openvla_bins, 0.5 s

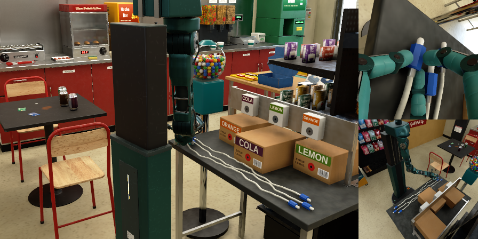R 28 111 2013, 4 25 97, 88 -47 9, 17, tips 0 -16 149, 14 8 148, -15 9 150. Base. Camera 739, 0 -95 -31

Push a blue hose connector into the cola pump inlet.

135 101 117 128 139 131 30 128 128 128 128 128 128 128 128 128 128 128 128
